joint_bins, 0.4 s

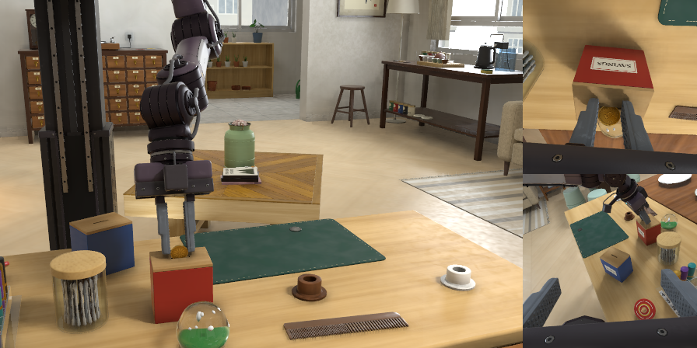R joints -2 70 -30 109 -41 31 -146, 362 -162 298, 9 90 -43, 97 -17 -16, 110. L joints 5 13 -12 77 -11 -57 30, 541 229 100, 39 4 -92, -10 99 0, 24. Torso joints 932. Base. Camera 1317 220 419, -95 16 -26, 16 99 1

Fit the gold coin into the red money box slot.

128 128 128 128 128 128 128 255 127 128 128 127 128 129 128 86 128 128 128 128
